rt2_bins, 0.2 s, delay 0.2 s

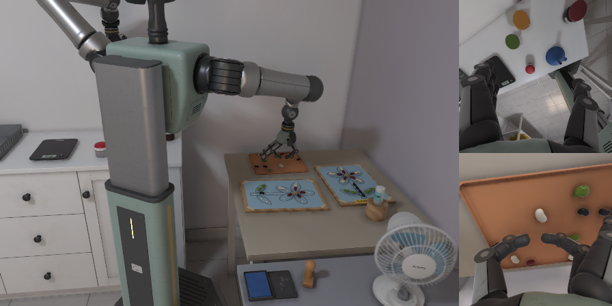R 562 -307 34, -3 5 -100, -52 85 6, 16, tips 0 -18 129, 23 103 129, 0 16 131, -23 102 129. L 341 443 427, 0 0 -100, 0 -100 0, 126, tips 0 76 145, 23 -74 147, 0 -74 147, -23 -74 147. Base. Camera -990 -733 839, 82 37 -44, 42 -91 1

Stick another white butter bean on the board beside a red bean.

0 154 127 126 128 127 144 223 128 128 128 128 128 128 128 128 128 128 128 128 128 128 128 128 128 128 0 128 128 128 128 128 128 128 128 128 128 128 128 128 128 128
